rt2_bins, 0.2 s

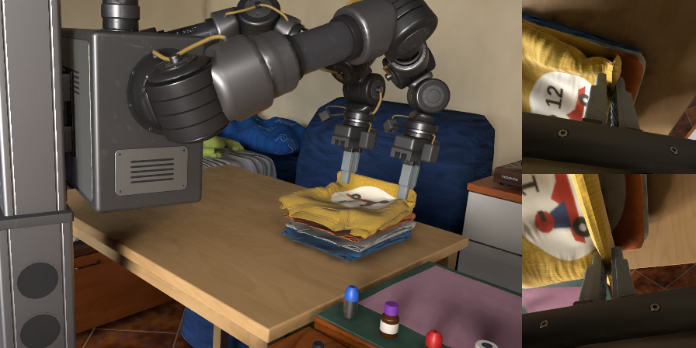R 606 -171 887, -16 -1 -99, 96 24 -15, 8. L 569 -24 887, -15 -4 -99, 96 24 -15, 7. Base. Camera -238 -967 1193, 50 83 -24, 86 -51 5

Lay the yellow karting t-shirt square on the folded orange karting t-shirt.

0 133 129 119 128 128 128 244 134 130 119 128 128 128 245 128 128 128
